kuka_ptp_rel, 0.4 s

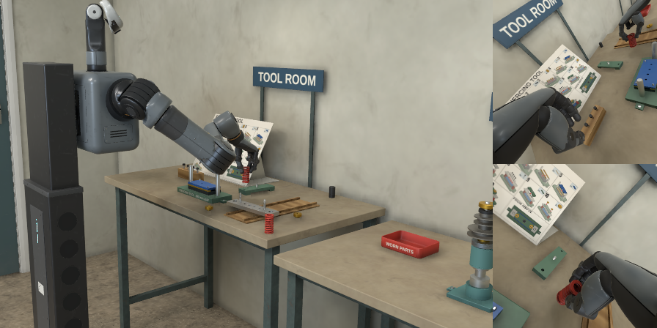R joints 40 33 -51 101 19 -79 62, 619 -64 923, 1 0 -100, 100 -1 1, 20, tips 17 30 123, 25 67 124, 6 65 124, -14 43 56. L joints 14 56 4 106 69 -79 -10, 570 390 1014, -1 0 -100, -89 46 0, 18, tips 17 -30 123, 25 -64 124, 6 -64 125, -13 -40 67. Torso joints 686. Base. Camera -764 -1735 1393, 63 75 -20, 77 -64 1

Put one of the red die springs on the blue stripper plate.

R: PTP_REL {A1 1.22, A2 -1.68, A3 -1.21, A4 10.94, A5 -0.70, A6 -12.00, A7 5.07}
R: GRIP(4.7)
R: SET_thumb({thumb_x 1.1, thumb_y 5.4, thumb_z -3.5})
R: SET_index({index_x 0.0, index_y -3.0, index_z -1.5})
R: SET_middle({middle_x 0.0, middle_y -2.9, middle_z -1.8})
L: PTP_REL {A1 -0.05, A2 -0.05, A3 -0.05, A4 -0.02, A5 -0.06, A6 0.09, A7 -0.03}
SET_torso({t1 0.9})
